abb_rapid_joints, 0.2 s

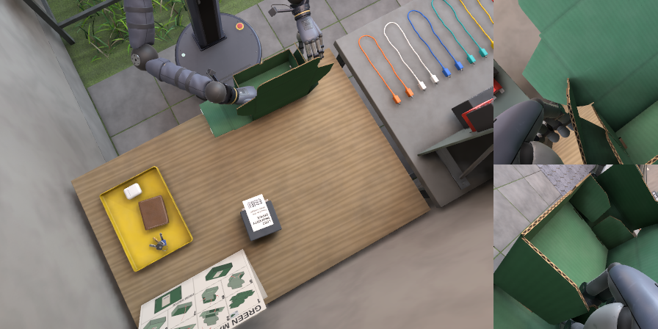R joints 39 27 -39 87 70 -71 -60, 561 -95 19, 22 4 -97, 4 100 5, 0, tips 20 41 123, 23 53 125, 5 51 124, -12 50 120, -27 50 109. L joints 7 40 -30 127 -5 -54 47, 520 178 80, 51 -7 -86, -85 12 -51, 73, tips 15 -3 124, 21 -91 125, 4 -91 125, -13 -91 122, -28 -92 108. Torso joints 675. Base. Camera 927 -303 1174, -14 7 -99, 48 88 0
T_ROB_R: MoveAbsJ [38.5,27.2,-39.1,87.0,69.9,-70.6,-60.2], vmax, fine, tool0;
T_ROB_R: g_MoveTo 0.0;
T_ROB_R: Set_thumb [19.6,40.7,123.1];
T_ROB_R: Set_index [22.6,52.9,125.0];
T_ROB_R: Set_middle [4.7,50.7,123.6];
T_ROB_R: Set_ring [-12.0,49.8,120.2];
T_ROB_R: Set_little [-27.3,49.5,109.2];
T_ROB_L: MoveAbsJ [7.1,39.9,-30.2,126.8,-5.3,-53.9,47.3], vmax, fine, tool0;
T_ROB_L: g_MoveTo 72.8;
T_ROB_L: Set_thumb [14.7,-3.1,124.5];
T_ROB_L: Set_index [20.7,-91.3,125.4];
T_ROB_L: Set_middle [3.7,-90.6,125.4];
T_ROB_L: Set_ring [-12.7,-91.1,121.6];
T_ROB_L: Set_little [-27.8,-92.5,108.1];
Set_torso [675.4];
Set_base [0.0,0.0,0.0];

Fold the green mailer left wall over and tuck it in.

T_ROB_R: MoveAbsJ [38.2,26.7,-39.8,85.0,69.6,-70.3,-61.5], vmax, fine, tool0;
T_ROB_R: Set_thumb [18.6,66.4,110.1];
T_ROB_R: Set_index [19.8,38.0,117.8];
T_ROB_R: Set_middle [4.7,46.3,121.1];
T_ROB_R: Set_ring [-11.6,49.9,119.8];
T_ROB_R: Set_little [-27.5,49.6,109.2];
T_ROB_L: MoveAbsJ [10.2,36.9,-32.3,127.2,-5.3,-56.9,45.6], vmax, fine, tool0;
T_ROB_L: g_MoveTo 72.3;
T_ROB_L: Set_thumb [14.8,-3.1,124.5];
T_ROB_L: Set_index [21.2,-90.9,125.5];
T_ROB_L: Set_middle [3.7,-90.5,125.5];
T_ROB_L: Set_ring [-12.7,-91.7,121.5];
T_ROB_L: Set_little [-27.8,-92.4,108.3];
Set_torso [674.5];
